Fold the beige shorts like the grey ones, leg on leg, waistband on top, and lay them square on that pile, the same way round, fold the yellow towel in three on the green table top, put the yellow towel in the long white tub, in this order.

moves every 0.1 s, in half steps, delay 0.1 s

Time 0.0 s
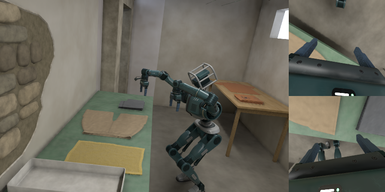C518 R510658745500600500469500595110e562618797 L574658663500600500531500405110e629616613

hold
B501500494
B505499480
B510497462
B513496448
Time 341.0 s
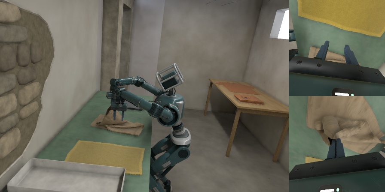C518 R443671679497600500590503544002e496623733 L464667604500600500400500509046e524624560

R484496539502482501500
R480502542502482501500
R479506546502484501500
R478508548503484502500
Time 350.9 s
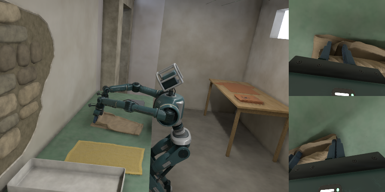C518 R414706734487599501534504594002e492646759 L407714685476597502517502598033e481653641

hold
L500500500
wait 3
L499500497500500500494
L499500495500500500490
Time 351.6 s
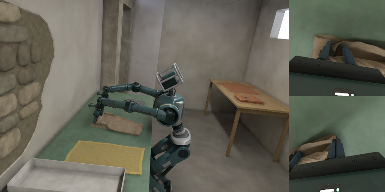C518 R414706734487599501534504594002e492646759 L407715685476597502517502598036e481654641

L498500492
L499500495500500500492
L499500495
L500500493500500500494
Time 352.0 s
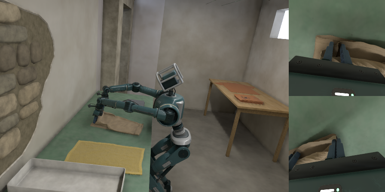C518 R414706734487599501534504594002e492646759 L406715684476597502517502598018e481653640

L500500493
L499500495
hold
L499500497
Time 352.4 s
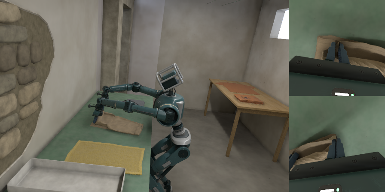C518 R414706734487599501534504594002e492646759 L406714683476597502517502598012e481653639

L501500498500500500497
hold
L500500500500500500497
hold
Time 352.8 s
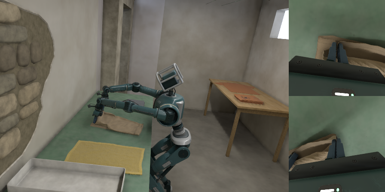C518 R414706734487599501534504594002e492646759 L406714682476597502517502598007e481653638

L500502500500500500506
L499504502500500500495
L500502500
hold
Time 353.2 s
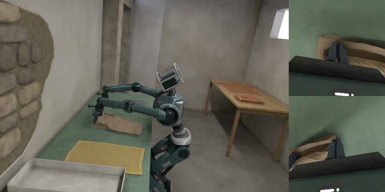C518 R414706734487599501534504594002e492646759 L406715682476597502517502598007e481653638

hold
hold
hold
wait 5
L497498501
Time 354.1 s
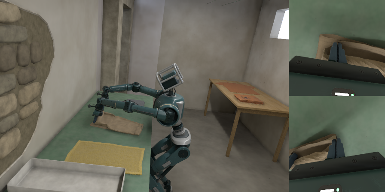C518 R414706734487599501534504594002e492646759 L406714682476597502517502598002e481653638

L496494502501498503500
L493490503501498505500
L492488502501498505500
L493490503501498505500
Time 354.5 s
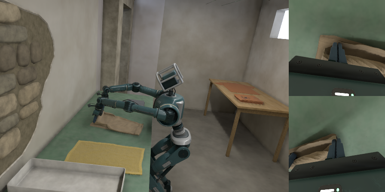C518 R414706734487599501534504594002e492646759 L405713682474596502516502599002e481652638

L493490503501496505500
L492488502501496505500
L491490504501498505500
L489492503501498505500
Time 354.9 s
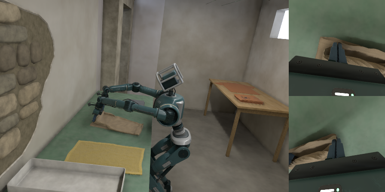C518 R414706734487599501534504594002e492646759 L404711683470595503514501599002e481651637

L490492501500496507500
L487492502502496508500
L487494502502498508500
L488496500500500507500
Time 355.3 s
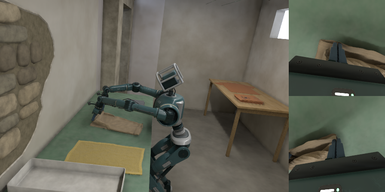C518 R414706734487599501534504594002e492646759 L401709684465594503512501599002e481650637

L487494502500500507500
L486494501500498507500
L486496501501498505500
L487498502503498507500
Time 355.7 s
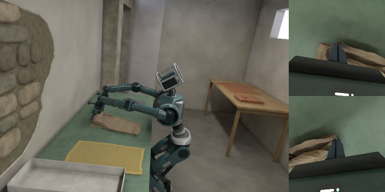C518 R414706734487599501534504594002e492646759 L399708684461592503511501599002e481650638

L487496502502498508500
L487496499500498507500
L486498501501498505500
L486500501501498505500
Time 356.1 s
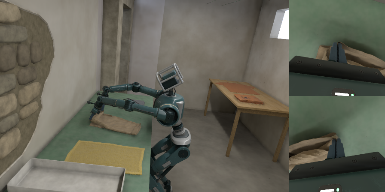C518 R414706734487599501534504594002e492646759 L396707684456590504510500600002e481650638

L487500502500500507500
hold
L496500500
hold
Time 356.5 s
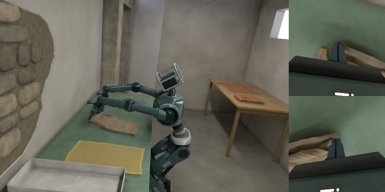C518 R414706734487599501534504594002e492646759 L394707684453588504510500600002e481651639

L500500500
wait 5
L500502500
L503506499501498498500
L505510499
